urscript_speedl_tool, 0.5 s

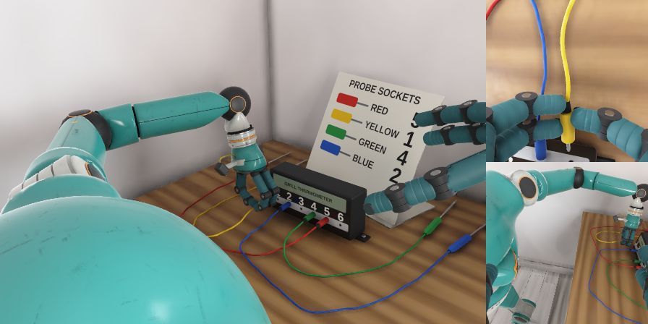R 148 191 409, -71 42 57, 57 -13 81, 126, tips 0 -75 146, 12 74 147, -12 74 147. L 4 512 892, 18 97 -19, -61 26 75, 4, tips 0 11 129, 12 -9 130, -12 -10 130. Camera 545, -3 41 91, 100 6 0

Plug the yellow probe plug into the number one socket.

speedl(in_tool([0.000, 0.000, 0.000, 0.00, 0.00, 0.00]), a=5) # right
rq_move(0) # right
set_thumb([0.000, 0.000, 0.000]) # right
set_index([0.000, 0.000, 0.000]) # right
set_middle([0.000, 0.000, 0.000]) # right
speedl(in_tool([-0.027, 0.004, 0.013, 0.15, -0.02, 0.00]), a=5) # left
rq_move(255) # left
set_thumb([0.000, 0.000, 0.000]) # left
set_index([0.000, 0.000, 0.000]) # left
set_middle([0.000, 0.000, 0.000]) # left
